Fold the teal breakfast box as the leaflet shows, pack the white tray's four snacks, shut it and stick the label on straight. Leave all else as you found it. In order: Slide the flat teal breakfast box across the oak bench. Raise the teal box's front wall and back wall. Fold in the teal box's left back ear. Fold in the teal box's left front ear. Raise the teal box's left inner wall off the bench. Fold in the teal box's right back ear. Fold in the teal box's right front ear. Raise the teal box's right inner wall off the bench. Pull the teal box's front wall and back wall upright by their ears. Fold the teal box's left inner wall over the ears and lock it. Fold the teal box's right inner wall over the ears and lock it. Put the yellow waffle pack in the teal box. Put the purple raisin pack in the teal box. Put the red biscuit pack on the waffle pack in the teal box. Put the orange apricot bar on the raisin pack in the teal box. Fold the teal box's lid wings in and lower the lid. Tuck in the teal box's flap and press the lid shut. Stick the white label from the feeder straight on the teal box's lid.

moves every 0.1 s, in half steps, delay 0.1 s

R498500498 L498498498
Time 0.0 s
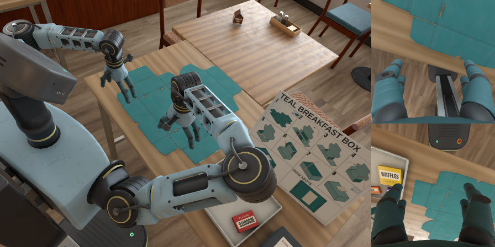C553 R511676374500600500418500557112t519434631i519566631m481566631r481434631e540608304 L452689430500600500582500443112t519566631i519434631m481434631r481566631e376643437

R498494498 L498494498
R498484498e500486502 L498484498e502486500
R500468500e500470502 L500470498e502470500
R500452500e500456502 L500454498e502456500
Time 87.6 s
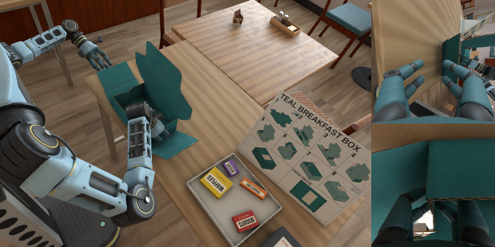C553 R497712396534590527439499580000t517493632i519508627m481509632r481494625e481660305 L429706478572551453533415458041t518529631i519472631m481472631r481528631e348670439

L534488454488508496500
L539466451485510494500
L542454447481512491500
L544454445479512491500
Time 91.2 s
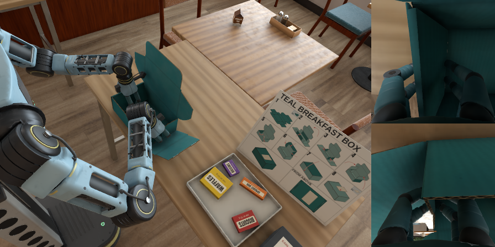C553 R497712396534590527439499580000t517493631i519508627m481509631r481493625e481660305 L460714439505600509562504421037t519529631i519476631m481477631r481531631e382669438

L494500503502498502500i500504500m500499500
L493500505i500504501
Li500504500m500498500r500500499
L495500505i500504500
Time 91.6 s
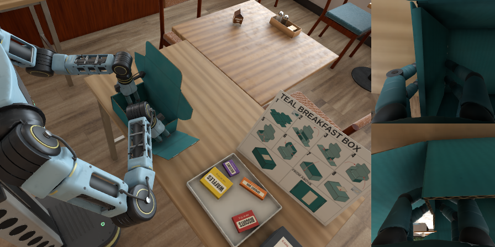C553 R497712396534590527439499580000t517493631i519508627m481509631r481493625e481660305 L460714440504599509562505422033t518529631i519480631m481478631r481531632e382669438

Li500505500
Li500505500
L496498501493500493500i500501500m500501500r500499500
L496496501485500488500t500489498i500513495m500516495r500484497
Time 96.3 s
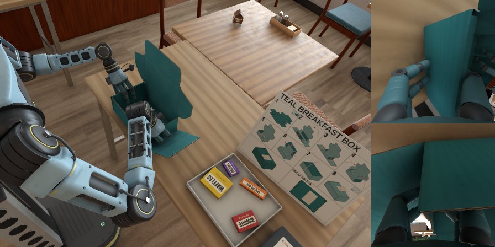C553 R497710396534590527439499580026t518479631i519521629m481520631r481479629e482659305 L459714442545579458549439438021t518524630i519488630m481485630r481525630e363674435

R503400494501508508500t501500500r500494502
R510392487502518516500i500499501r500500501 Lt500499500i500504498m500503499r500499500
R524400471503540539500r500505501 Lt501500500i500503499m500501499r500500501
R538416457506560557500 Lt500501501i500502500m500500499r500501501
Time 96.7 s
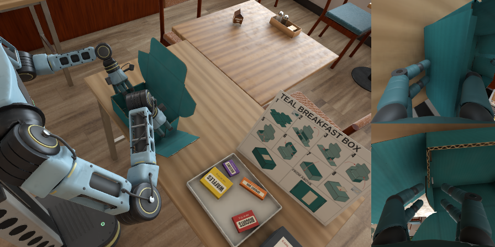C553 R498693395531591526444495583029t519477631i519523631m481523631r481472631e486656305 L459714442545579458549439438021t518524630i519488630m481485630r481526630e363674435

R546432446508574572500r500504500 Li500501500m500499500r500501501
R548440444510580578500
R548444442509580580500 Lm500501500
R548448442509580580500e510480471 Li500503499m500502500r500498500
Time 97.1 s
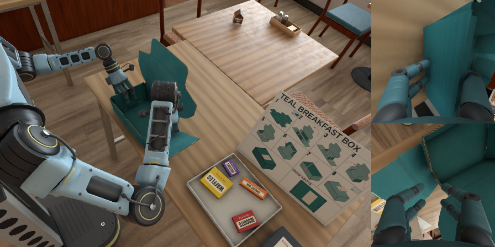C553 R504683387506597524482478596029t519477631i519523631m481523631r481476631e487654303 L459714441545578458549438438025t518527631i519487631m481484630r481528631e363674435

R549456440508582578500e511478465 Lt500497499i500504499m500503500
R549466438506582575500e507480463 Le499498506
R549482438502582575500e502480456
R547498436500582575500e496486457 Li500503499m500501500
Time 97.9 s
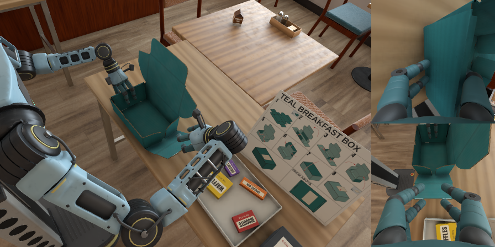C553 R520675367458575550581507558029t519477631i519523631m481523631r481477631e486650291 L459714441545579458549438438024t518527631i519487631m481484630r481528631e363673436

R539534439492582574500
R531544448488582573500
R519566464482580574500 Li500504499m500502499
R507584481478578576500 Lt500498500r500497500
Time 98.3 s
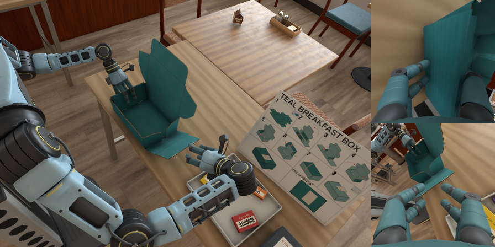C553 R527680357457558569587548514029t519477631i519523631m481523631r481477631e482652285 L459714441545579458549439438024t518527631i519487630m481484631r481528631e363673436

R493602495474574573500 Lr500497499
R485606504472568569500 Lt500497499m500503499
R483590508476554555500
R487564508482538540500 Lr500498500
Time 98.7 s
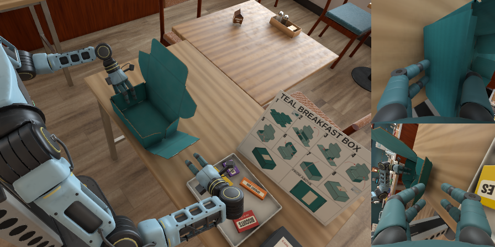C553 R528696355466551579554579472029t519477631i519523631m481523631r481477631e476657283 L459714441545579458549439438024t518527631i519487630m481484630r481528630e363673436

R491536505491520521500 Li500505498r500498500
Lt500497500i500506498m500504499r500497500
Li500507498m500505499r500496500
hold
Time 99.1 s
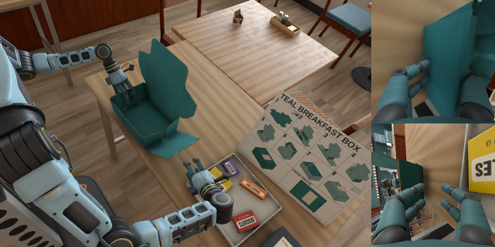C553 R526705356470551581533585459029t519477631i519523631m481523631r481477631e473660284 L459714441545579458549439438023t518526631i519487630m481485630r481527630e363673436

Li500505498m500504499
Lt500498499i500504498m500502499r500499500
Lt500499500i500502499m500501500
L498504498i500501500m500499500r500501501
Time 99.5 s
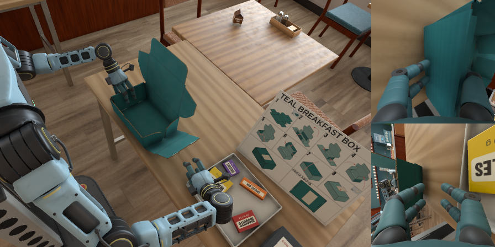C553 R526705356470551581533585459029t519477631i519523631m481523631r481477631e473660284 L459714441545579458549439438023t518526631i519487630m481485630r481526630e363673436

Li500502500m500501500
L496502499t500497499i500504498m500503499r500498500
L496500499i500505498r500496499
L496498497505500505500
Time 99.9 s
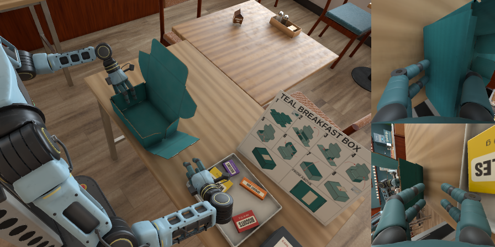C553 R526705356470551581533585459029t519477631i519523631m481523631r481477631e473660284 L459714441545579458549439438024t518527631i519487630m481484630r481528631e363673436

L499496496515500512500i500505499m500504499
L499494494524500519500i500505498r500498500
L499490494529500522500
L499490494531500522500i500503499m500501500r500500501
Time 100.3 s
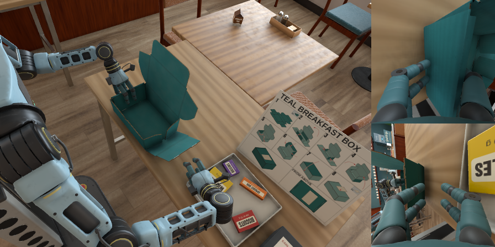C553 R526705356470551581533585459029t519477631i519523631m481523631r481477631e473660284 L459714441540584463553446434022t518526631i519488630m481486630r481526630e364673437

L501490496531500522500t501500500i500501500m500499500
L501494496531500524500m500498500r500501500
L501496496531500524500t500501500i500500501m500497500r500501500
L501500494531500526500m500497501r500501500
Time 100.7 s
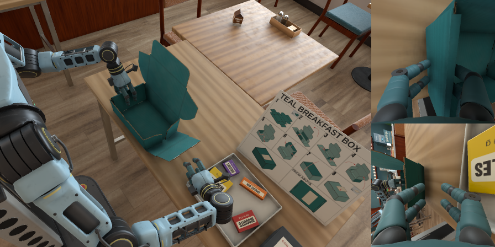C553 R527705356470551581533585459029t519477631i519523631m481523631r481477631e473660284 L459713440528594480559467426022t519526631i519488630m481486630r481526631e368672439

L501504496531500526500i500502499m500499500
L501506496531500526500t500498500i500505498m500502500r500497500
L501506496533500525500t500496500i500506497m500505499r500495499
L501504496528500520500i500506498r500493499
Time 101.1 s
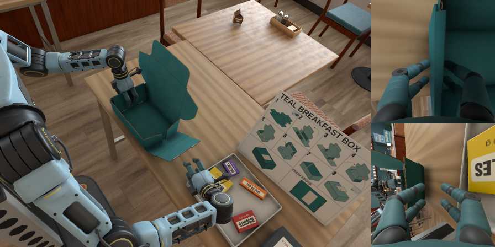C553 R527705356470551581533585459029t519477631i519523631m481523631r481477631e473660284 L459713440513599497562490422022t518527631i519488630m481484630r481528631e376670439

Li500504498m500503499r500496499
Lt500501500i500502499m500499500r500499500
L498500500502502502500i500501500m500497501r500502501
Li500499501r500503501
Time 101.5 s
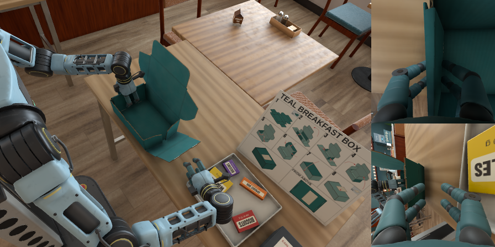C553 R527705356470551581533585459029t519477631i519523631m481523631r481477631e473660284 L459714440504599510562505422018t518523631i519489630m481488629r481524630e381669438

Lt500501500m500497501r500503500
Lt500501500i500499500r500502500
Li500499500m500498500
Lt500501500i500499500m500498500r500501500
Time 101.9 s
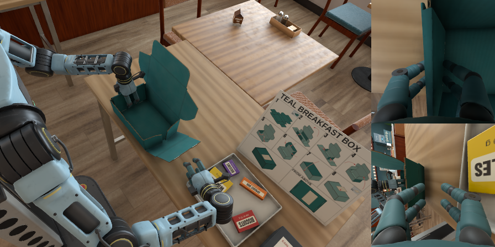C553 R527705356470551581533585459029t519477631i519523631m481523631r481477631e473660284 L459714440503599510562506422022t518525631i519488630m481485630r481527631e381669438

Lm500499500
R498494500500498498500 Lt500499500i500502500m500502500r500498500
R500482498503492490500 Lt500496499i500505498m500505498r500495499
R503460494509480477500 Lt500495499i500507498m500506498r500493499
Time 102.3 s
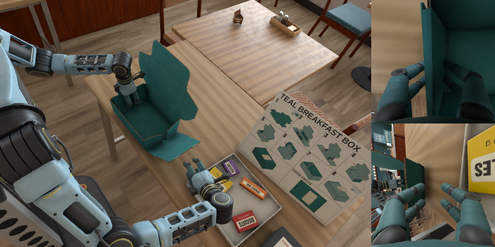C553 R527705356470551581534585459029t519477631i519523631m481523631r481477631e473660284 L459714440503599510562506422023t518526631i519487630m481484630r481528631e381669438

R508428489516462458500 Lt500497500i500505498m500503499r500495499
R512404487522444440500 Li500503499r500497500
R509392493526432431500 Li500501500m500499501r500499500
R502398502526424427500 Lt500501500m500498501r500501500
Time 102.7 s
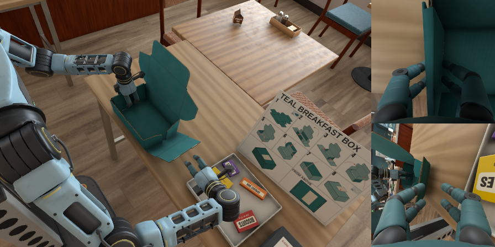C553 R528695354466552579557578474029t519477631i519523631m481523631r481477631e476657283 L459714440503599510562506422018t518524630i519489630m481488629r481525630e381669438

R487416520522420424500 Li500500501m500497501
R473434537516416424500 Lr500502500
R460452553512416425500
R453464560508416424500 Lm500498501
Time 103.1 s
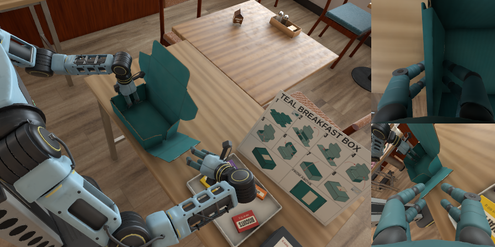C553 R527680356456559568588545517029t519477631i519523631m481523631r481477631e482652285 L459714440503599510562506422021t518525631i519488631m481486630r481527631e381669438

R451470566508416426500 Li500500499
R449472566506416424500
R449476566506414426500
R449484564504414428500
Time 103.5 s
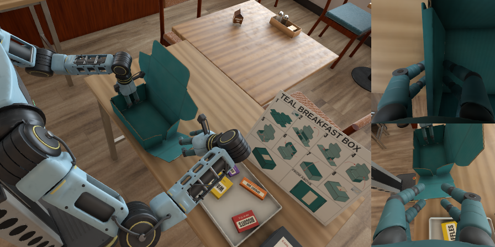C553 R519675367458577548579505561029t519477631i519523631m481523631r481477631e486650291 L459714440503599510562506422021t518525631i519488631m481484631r481527631e381669438

R449498560501412432500
R452514556499410433500
R452528554494408437500
R455538552490406438500
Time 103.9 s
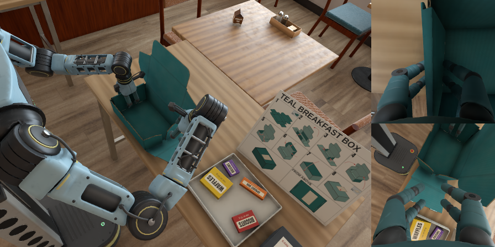C553 R511676378476593528526478594029t519477631i519523631m481523631r481477631e490649299 L459714440503599510562506422022t518525631i519488630m481484631r481527631e381669438

R455544550488406438500
R455548548490408438500
R455554546490412442500
R460560543491424450500
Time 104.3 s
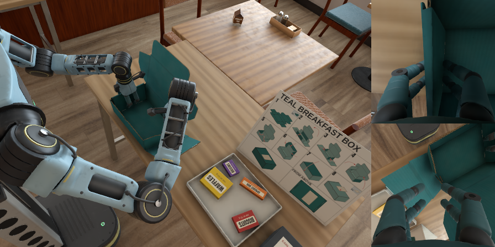C553 R504684386500599515465486593029t519477631i519523631m481523631r481477631e490649306 L459714440503599510562506422022t518525631i519488630m481484631r481527631e381669438

R467568534495446465500
R476566525497470479500
R484554514 L498500500
R491536507
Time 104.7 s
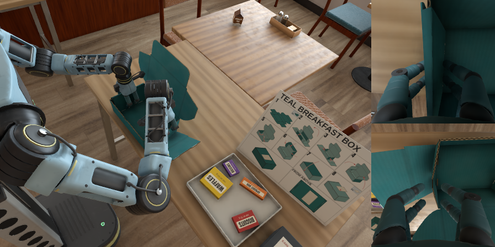C553 R500694392515598513438499578029t519477631i519523631m481523631r481477631e489651309 L459714440504599510562506422022t518525631i519487630m481484631r481527631e381669438

R494518501502500500500
R496506499
hold
hold
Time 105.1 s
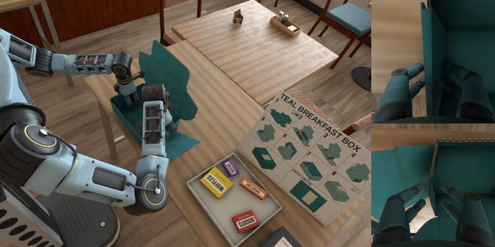C553 R499698393516598513437500577029t519477631i519523631m481523631r481477631e488653309 L459714440504599510562505422022t518525631i519487630m481484631r481527631e381669438

R500510498
R501522496
R501538496
R501544496
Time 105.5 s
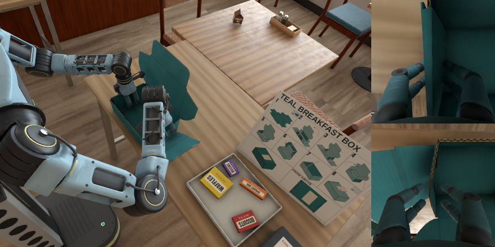C553 R499700393516598514437500577029t519477631i519523631m481523631r481477631e488653309 L459714440504599510562505422022t518525631i519487630m481484631r481527631e381669438

R498542498
R498532498
R498518498
hold
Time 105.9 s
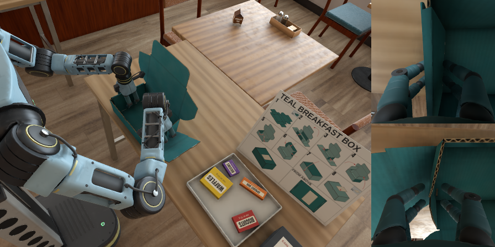C553 R499707392516598514437500577029t519477631i519523631m481523631r481477631e486655308 L459714440504599510562506422022t518525631i519487630m481484631r481527631e381669438

hold
hold
R498500502t500505500i500495500m500494500r500505500
R495500503
Rt500505500i500495500m500494500r500505500
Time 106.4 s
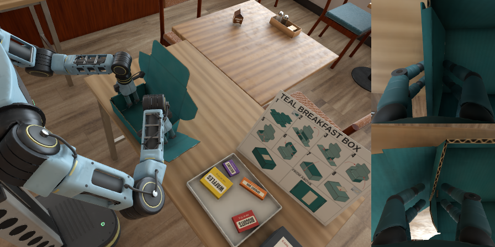C553 R499708392516598514437500577028t519478631i519522631m481523631r481477631e486655308 L459714440504599510562506422022t518525631i519487630m481484631r481527631e381669438

R495498503t500505500i500495500m500494500r500505500
R495498503t500505500i500495500m500494500r500505500
R495498503t500505500i500495500m500494500r500505500
R495498503t500505500i500495500m500494500r500505500
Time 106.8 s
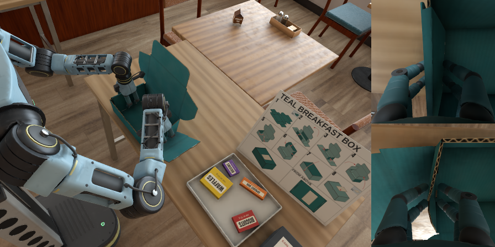C553 R499708393516598514437500577015t519485631i519516631m481515631r481483631e486655309 L459714440504599510562506422022t518525631i519487630m481484631r481527631e381669438

R495498503t500505500i500495500m500494500r500505500
R495498503t500505500i500495500m500494500r500505500
Rt500506500i500495500m500494500r500505500
R496500501t500506500i500495500r500505500
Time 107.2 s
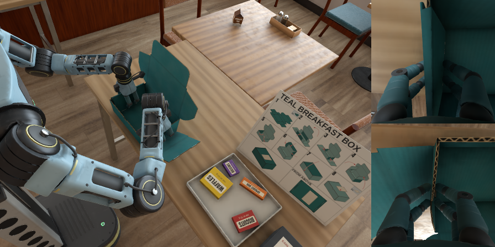C553 R498708393516598514437500577004t519490631i519510631m481509632r481488631e486656309 L459714440504599510562506422022t518525631i519487630m481484631r481527631e381669438

Rt500501500i500497500r500501500
R496504499t500505497i500492496m500492496r500508496
R498510500t500509494i500485492m500485491r500515492
R498514500t500513493i500481489m500480488r500520489
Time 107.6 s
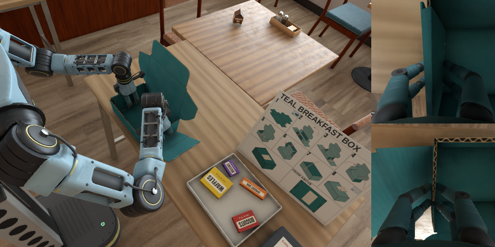C553 R498708394516598514437500577000t519492632i519508632m481506632r481490632e486656310 L459714440504599510562506422022t518525631i519487630m481484631r481527631e381669438

R498516500i500482490m500481489r500519490
R498520500m500482490
R498522500i500483491r500518491
R498526500
